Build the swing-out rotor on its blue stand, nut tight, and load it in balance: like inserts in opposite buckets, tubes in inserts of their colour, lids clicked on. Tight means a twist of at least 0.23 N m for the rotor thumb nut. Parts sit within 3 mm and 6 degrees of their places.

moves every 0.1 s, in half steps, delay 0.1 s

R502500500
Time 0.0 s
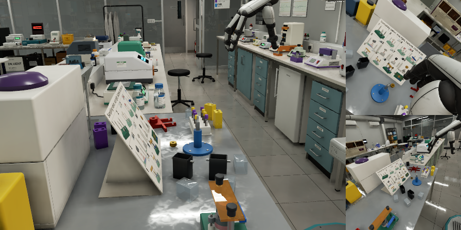C519 R572534538500600501401500489136t521485675i530648677m506649678r482650673l460647646e702500529

hold
Ri501500500m501500500r500485502l500497502
R500498500i503500500m502500500r501441491l502469509
Rm503500500r502417458l509424494
Ri502501500r503433425l510416454
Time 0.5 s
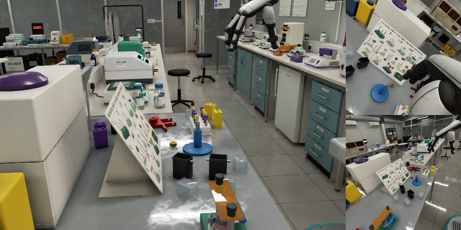C519 R572534538500600501401500489136t521485675i532648677m507649678r483604669l462624654e702500529

Rr502472437l506449436
Rr501495469l501488453
Rr501500493l500501483
Rr501500497l500502494
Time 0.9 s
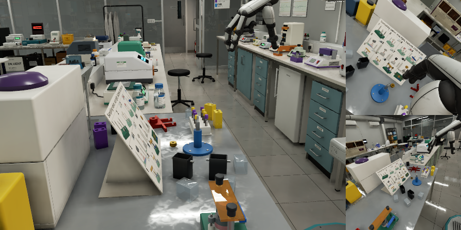C519 R572534538500600501401500489136t521484675i533648677m509649678r485557596l469554590e702500529

Rl501501496 B502498500
Rl501500497 B508494500
Rl501500498 B516488500
B523481500
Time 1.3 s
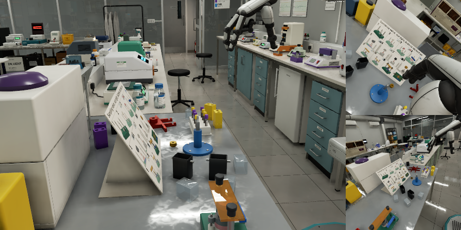C519 R570534539499600501401500489136t521484675i533648677m509649678r486557594l470555586e700500530

B530475500
B537470501
B543466501
B547463500
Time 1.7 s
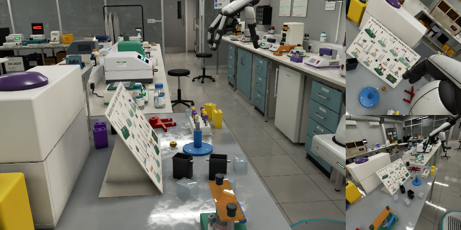C519 R555534548500600501401500489136t521484675i533648677m509649678r486557594l470556585e687500539

B549460500
B552458501
B553457501
B554457500
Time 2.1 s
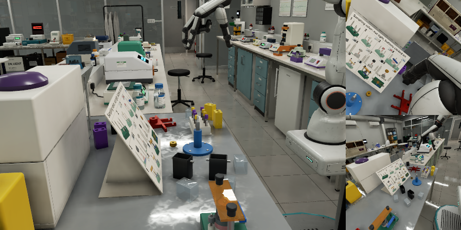C519 R528534565500600501401500489136t521484675i533648677m509649678r486557594l470556585e658500557

B552458500
B550460501
B547462501
B543466500
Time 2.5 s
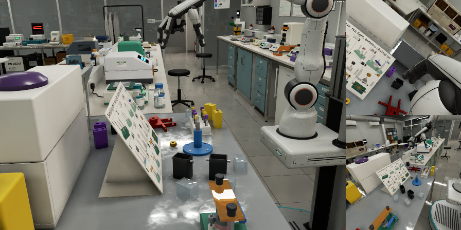C519 R507534579500600501401500489136t521484675i533648677m509649678r486557594l470556585e639500569

B536471500
B530476500
B524481500
B516487500
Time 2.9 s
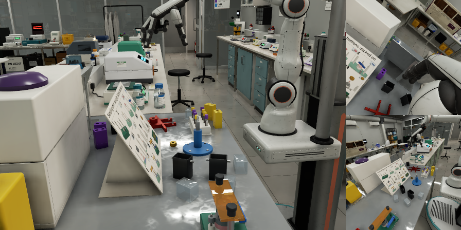C519 R490534589500600501401500489136t521484675i533648677m509649678r486557594l470556585e622500580

B508493500
hold
hold
hold
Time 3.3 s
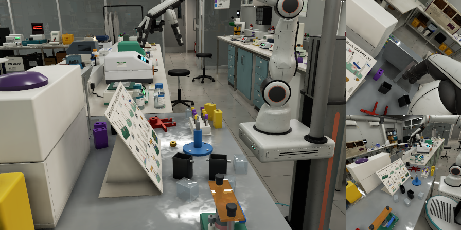C519 R487534591500600501401500489136t521484675i533648677m509649678r486557594l470556585e617500583

hold
hold
R500502502i501499500
R497512505500504500500t500506502i501494501m500494500
R492528506500508498500t500511501i500489500m500488500
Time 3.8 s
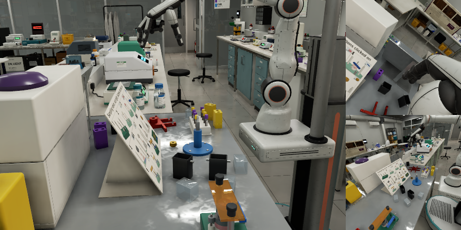C519 R487535591500600501401500489136t521484675i533644678m509649678r486557594l470556585e617500583

R486556507500516500500t500511501m500488500
R482582508501522502500t500511500i500496498m500488500
R478596515504524501500t500511500i500494499m500488500
R472598522504524501500t500511500i500489500m500488500
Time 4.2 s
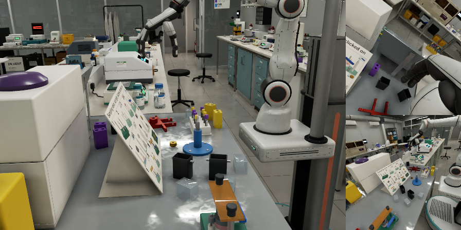C519 R484549593500600501400500502113t522499677i533634678m509633678r486557594l470556585e618500583

R469598527504524501500t500511500i500488500m500488500
R471598528502524500500t500511500i500488500m500488500
R473598526502524500500t500510500i500488500m500488500
R474602524501522502500t500509500i500488500m500488500
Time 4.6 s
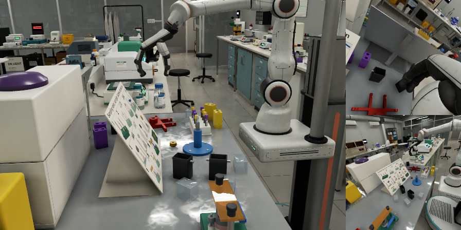C519 R477570599502600503402501520082t522514677i533618678m509616678r486557594l470556585e613500584

R476602521501520504500t500509500i500490500m500495500
R481602518499520504500t500509500i500495500m500495500
R485600513499518504500t500501500
R490592508499514504500t501514498i500491499m500490498r499501497l500500497
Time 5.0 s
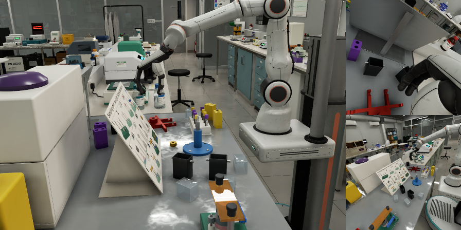C519 R472592603502600501406501534061t522525677i533607678m509607678r486557594l470556585e604500585

R495570505497510503500t500502500i500498500m500499500r499500500l500500499
R500542502t500512498i500494499m500496499r500500499l500500499
R500518502500502502500t499496501i500504501m500504501r500500502l500500502
R502506500i500503500r500500501
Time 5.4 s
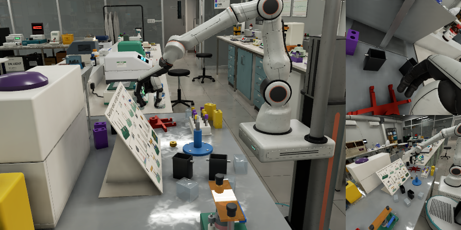C519 R471605603500600499408501539047t522534676i533601677m509602677r486557593l470556584e598501585

hold
Rt500497500
Rl501500500
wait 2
R502496500
hold
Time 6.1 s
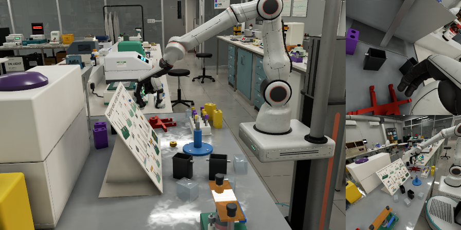C519 R471606604500600500408500540057t521527677i533605678m509605678r486557594l470556585e598501585

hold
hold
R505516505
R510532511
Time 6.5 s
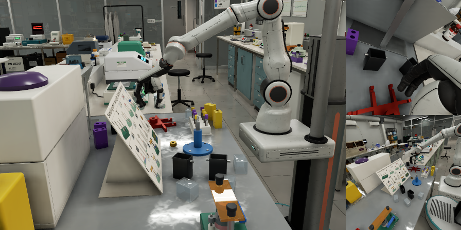C519 R471606604500600500408500540057t521527677i533605678m509605678r486557594l470556585e597501585

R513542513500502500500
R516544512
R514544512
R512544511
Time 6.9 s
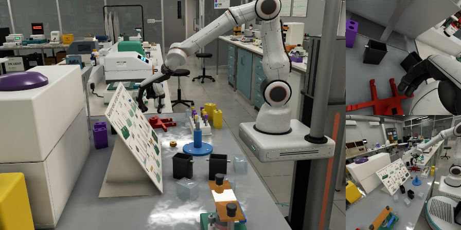C519 R473614606500600500408500540057t521527677i533605678m509605678r486557594l470556585e596501586

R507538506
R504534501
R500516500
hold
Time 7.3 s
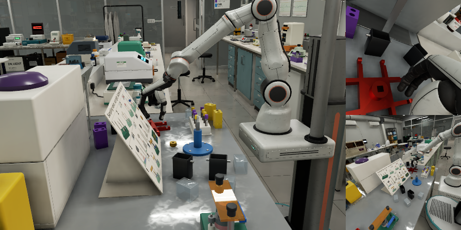C519 R474623607500600500408500540057t521527677i533605678m509605678r486557594l470556585e592502587

R502498500
hold
R502496500
R500480498
R496464493500504500500
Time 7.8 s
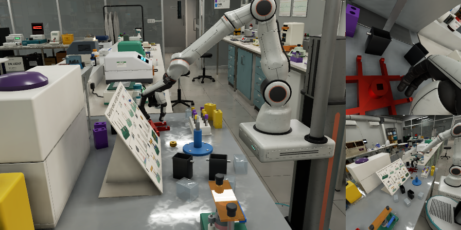C519 R474623607500600500409500540057t521527677i533605678m509605678r486557594l470556585e592502587

R487458476500514500500
R479464460500522500500
R474480453500526500500
R476494455500526498500
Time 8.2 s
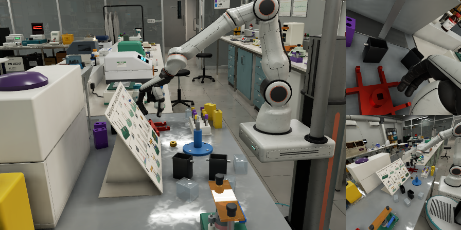C519 R471616602500600499413500549057t521527677i533605678m509605678r486557594l470556585e593502585

R480500462500520498500
R486500474502514500500
R495500488
hold
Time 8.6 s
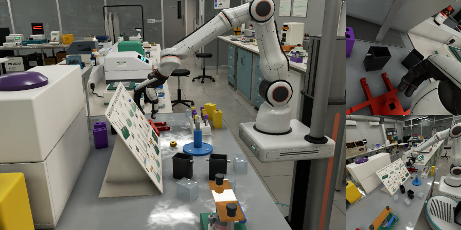C519 R467615594500600500422500562057t521527677i533605678m509605678r486557594l470556585e588503583

hold
hold
R502498500
R502508500t500506500i500496500m500495500
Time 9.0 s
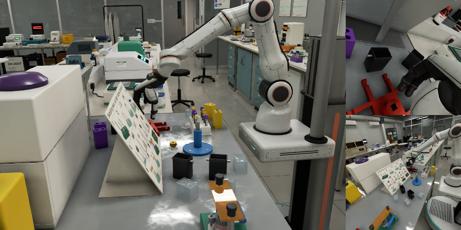C519 R467615594500600500422500562057t521527677i533605678m509605678r486557594l470556585e587503582

R502524500
R502536500t500505500i500496500m500495500
R500536500t500504500i500496500m500495500
R502528500t500504500i500496500m500495500
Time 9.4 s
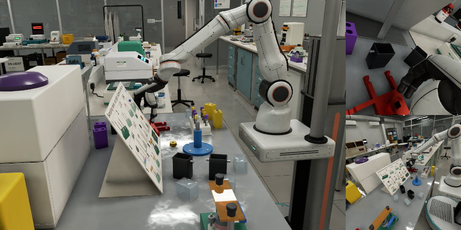C519 R466622594500600500422500562045t521533677i533600678m509599678r486557594l470556585e584504582

R502518500t500504500i500496500m500495500
R502508500t500504500i500496500m500495500
Rt500504500i500496500m500495500
Rt500505500i500496500m501500500
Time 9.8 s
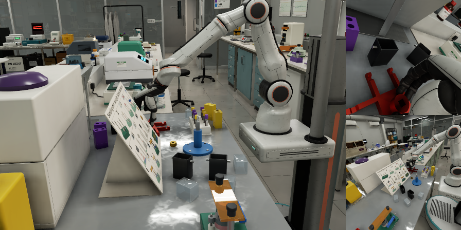C519 R466624594500600500422500562036t521538677i533595678m509594678r486557594l470556585e583505582

Rt500500499i500496501
Rt500506499i500499500m500496499l500500499
Rt501515496i499494498m499490497r500501496l500500497
R502496500t502520495i499492497m499488496r500500496l501500496
Rr500500496l501501496
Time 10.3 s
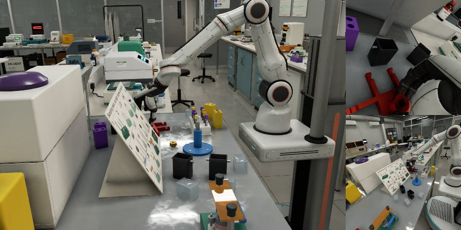C519 R466624594500600500422500562032t521540676i533593678m509593678r486558591l470556583e583505582

R501494502498502500500t502520495i499491498m500488496r500500496l501501496
R504482501t502523493i498490497m500487495r500500496l501501496
R511460498t502526493i498489497m499486495r500501496
R524434495t502527491i498488496m499485494r500501496l500501497
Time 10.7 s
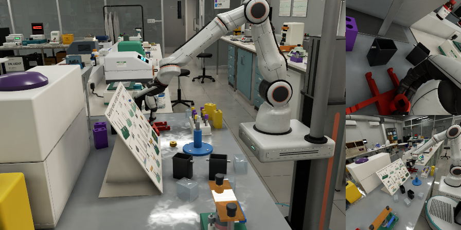C519 R467621594500600500422501563031t522540676i533593678m509593678r486557586l470557577e585504582

R541416493500502500500t502527492r500501496l500501497
R554404490500504500500r500501496l500501497
R559402487
R563406486500502498500r499502498l500501498
